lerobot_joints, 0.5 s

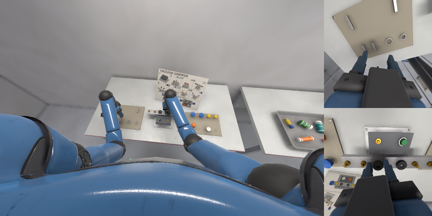R joints -26 23 76 0 -99 -166, 526 -1 118, 0 0 -100, -20 98 0, 36. L joints 24 10 99 0 -109 -54, 458 383 143, 0 0 -100, -50 -87 0, 59. Torso joints 834. Base. Head 6 59. Camera 98 7 894, 51 5 -86, 10 -99 0
{"right_j1.pos": -25.7, "right_j2.pos": 23.0, "right_j3.pos": 76.1, "right_j4.pos": 0.0, "right_j5.pos": -99.1, "right_j6.pos": -165.9, "right_grip.pos": 38, "left_j1.pos": 23.9, "left_j2.pos": 10.1, "left_j3.pos": 98.9, "left_j4.pos": -0.1, "left_j5.pos": -108.9, "left_j6.pos": -53.8, "left_grip.pos": 63, "t1.pos": 834.0, "forward.pos": 0.0, "left.pos": 0.0, "turn_left.pos": 0.0, "pan.pos": 5.9, "tilt.pos": 59.2}

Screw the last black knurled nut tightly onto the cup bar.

{"right_j1.pos": -25.7, "right_j2.pos": 23.0, "right_j3.pos": 76.1, "right_j4.pos": 0.0, "right_j5.pos": -99.1, "right_j6.pos": -164.7, "right_grip.pos": 0, "left_j1.pos": 23.9, "left_j2.pos": 10.1, "left_j3.pos": 98.9, "left_j4.pos": -0.1, "left_j5.pos": -108.9, "left_j6.pos": -53.8, "left_grip.pos": 63, "t1.pos": 834.0, "forward.pos": 0.0, "left.pos": 0.0, "turn_left.pos": 0.0, "pan.pos": 5.9, "tilt.pos": 59.2}
